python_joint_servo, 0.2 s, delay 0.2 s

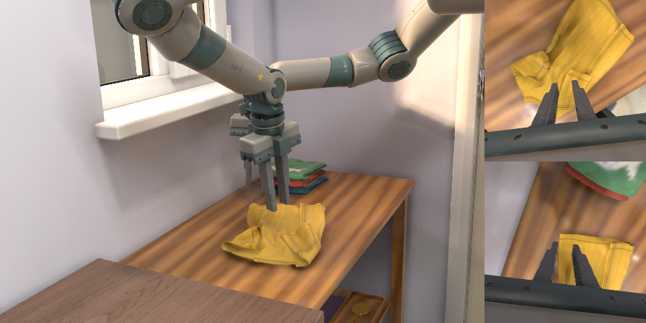R joints 42 -5 -66 65 32 -86 114, 572 116 862, 7 2 -100, -81 -58 -7, 29. L joints 64 52 -118 122 -137 52 -96, 383 234 881, 5 -16 -99, -6 -99 16, 28. Torso joints 943. Base. Camera -388 1034 1285, 71 -65 -27, -68 -73 -5
right.servo_j([0.728, -0.089, -1.147, 1.141, 0.563, -1.509, 1.997])
right.gripper.move(0.029)
left.servo_j([1.111, 0.901, -2.052, 2.121, -2.394, 0.916, -1.676])
left.gripper.move(0.028)
torso.move(0.943)
base.move(0.000, 0.000, 0.000)

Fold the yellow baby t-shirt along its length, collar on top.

right.servo_j([0.730, -0.112, -1.143, 1.054, 0.562, -1.455, 1.971])
left.servo_j([1.041, 0.852, -1.955, 2.097, -2.362, 1.029, -1.352])
